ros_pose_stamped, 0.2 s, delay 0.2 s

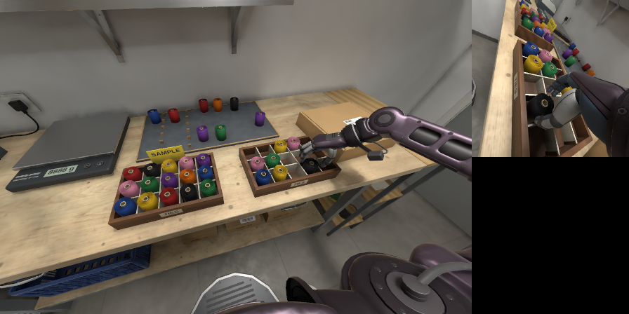R 389 -360 73, 3 8 -100, 61 79 9, 51, tips 14 7 104, 20 71 105, 5 70 105, -9 36 48, -18 35 44. Base. Camera 127 -25 460, 66 -18 -73, -27 -96 0
pose: {position: {x: 0.3891, y: -0.3601, z: 0.0726}, orientation: {x: 0.323, y: 0.945, z: 0.046, w: 0.002}}
gripper: {position: 0.0513}
thumb: {thumb_x: 0.0140, thumb_y: 0.0068, thumb_z: 0.1043}
index: {index_x: 0.0200, index_y: 0.0711, index_z: 0.1053}
middle: {middle_x: 0.0052, middle_y: 0.0703, middle_z: 0.1053}
ring: {ring_x: -0.0086, ring_y: 0.0357, ring_z: 0.0480}
little: {little_x: -0.0184, little_y: 0.0346, little_z: 0.0437}
base: {forward: 0.0000, left: 0.0000, turn_left: 0.000}

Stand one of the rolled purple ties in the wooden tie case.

pose: {position: {x: 0.4489, y: -0.3500, z: 0.1094}, orientation: {x: 0.407, y: 0.912, z: 0.046, w: 0.011}}
gripper: {position: 0.0543}
thumb: {thumb_x: 0.0136, thumb_y: 0.0050, thumb_z: 0.1042}
index: {index_x: 0.0199, index_y: 0.0728, index_z: 0.1049}
middle: {middle_x: 0.0052, middle_y: 0.0729, middle_z: 0.1053}
ring: {ring_x: -0.0085, ring_y: 0.0341, ring_z: 0.0541}
little: {little_x: -0.0174, little_y: 0.0334, little_z: 0.0483}
base: {forward: -0.0001, left: 0.0000, turn_left: 0.000}
